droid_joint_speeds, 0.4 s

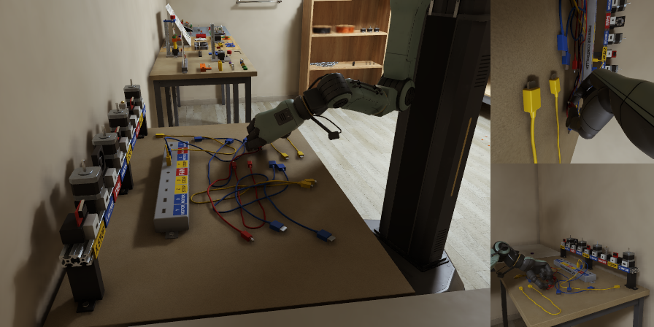R joints -20 -6 114 -45 -71 -10, 548 -13 11, 17 -73 -67, 97 23 0, 0, tips 20 44 129, 24 68 132, 8 55 75, -14 52 67. Torso joints 599. Base. Camera 979 885 434, -37 -82 -43, -91 41 -1

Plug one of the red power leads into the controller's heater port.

[0.00, 0.00, -0.02, 0.00, 0.02, 0.01, 1.00, -0.016, -0.058, 0.032, -0.012, 0.055, 0.038, 0.000, 0.000, 0.000, 0.000, 0.000, 0.000, 0.000, 0.000, 0.000, 0.000]
